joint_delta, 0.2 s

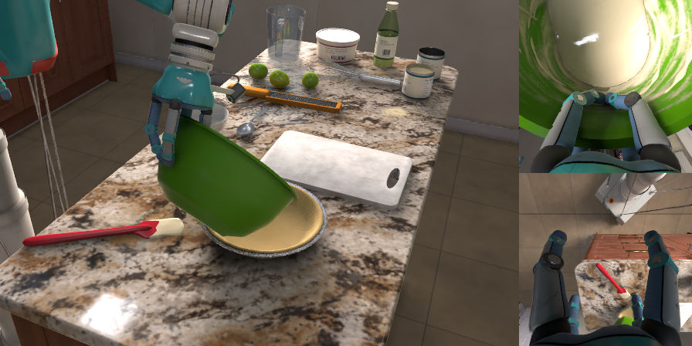R joints 90 16 -64 95 90 -99 6, 352 44 231, 0 0 -100, 0 100 0, 126, tips 0 -73 123, 72 0 123, 0 72 123, -72 0 123. L joints 58 50 -29 72 -103 88 82, 606 326 213, 28 -33 -90, 53 83 -14, 2, tips 0 8 121, 8 0 120, 0 -7 122, -6 0 122. Torso joints 576. Camera 1230 194 598, -77 33 -54, 38 93 3

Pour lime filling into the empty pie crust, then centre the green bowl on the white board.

R500500500501500500501500 L502501498503497503503498t498478483i490501495m494531473r531500470
